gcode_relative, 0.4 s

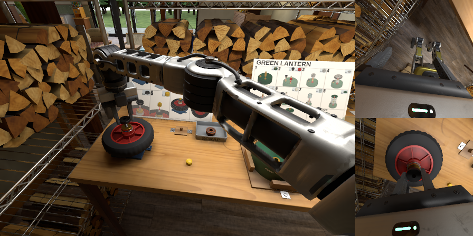R 590 -40 143, 0 0 -100, 8 -100 0, 35. L 257 225 311, 0 0 -100, 0 -100 0, 110. Base. Head -24 37. Camera 119 -35 473, 73 -32 -60, -40 -91 0

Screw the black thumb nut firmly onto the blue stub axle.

T1 G91 G1 X0.0 Y0.2 Z-10.2 A0.0 B0.0 C0.0 S25.1
